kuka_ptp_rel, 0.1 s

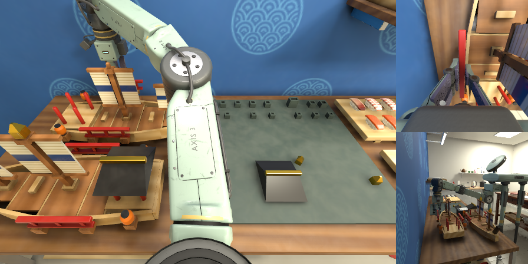R joints 2 109 -88 50 -77 103 -40, 822 268 139, 1 0 -100, -100 0 -1, 10. Torso joints 619. Base. Head 0 46. Camera 237 1 490, 70 0 -72, 0 -100 0

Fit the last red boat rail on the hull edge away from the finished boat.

PTP_REL {A1 0.03, A2 -0.41, A3 -0.15, A4 0.50, A5 -0.15, A6 -0.47, A7 0.36}
GRIP(0.3)
